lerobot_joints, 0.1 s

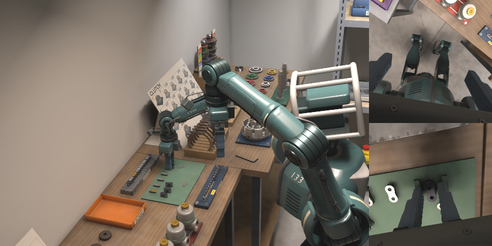R joints -60 125 34 71 -63 69 -158, 505 -480 26, 0 0 -100, -34 -94 0, 23. L joints 160 10 -119 69 -24 108 -129, 348 53 441, 0 0 -100, 0 -100 0, 110. Torso joints 360. Base. Camera 448 1205 1140, -1 -88 -48, -100 4 -6
{"right_j1.pos": -60.0, "right_j2.pos": 125.3, "right_j3.pos": 34.4, "right_j4.pos": 71.1, "right_j5.pos": -62.6, "right_j6.pos": 68.6, "right_j7.pos": -157.6, "right_grip.pos": 21, "left_j1.pos": 159.7, "left_j2.pos": 10.1, "left_j3.pos": -119.2, "left_j4.pos": 69.4, "left_j5.pos": -23.7, "left_j6.pos": 107.6, "left_j7.pos": -128.9, "left_grip.pos": 100, "t1.pos": 360.0, "forward.pos": 0.0, "left.pos": 0.0, "turn_left.pos": 0.0}

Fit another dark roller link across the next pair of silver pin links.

{"right_j1.pos": -60.0, "right_j2.pos": 125.4, "right_j3.pos": 34.4, "right_j4.pos": 71.0, "right_j5.pos": -62.6, "right_j6.pos": 68.6, "right_j7.pos": -157.6, "right_grip.pos": 0, "left_j1.pos": 159.7, "left_j2.pos": 10.1, "left_j3.pos": -119.2, "left_j4.pos": 69.3, "left_j5.pos": -23.7, "left_j6.pos": 107.6, "left_j7.pos": -128.9, "left_grip.pos": 100, "t1.pos": 360.0, "forward.pos": -0.2, "left.pos": 0.0, "turn_left.pos": 0.0}
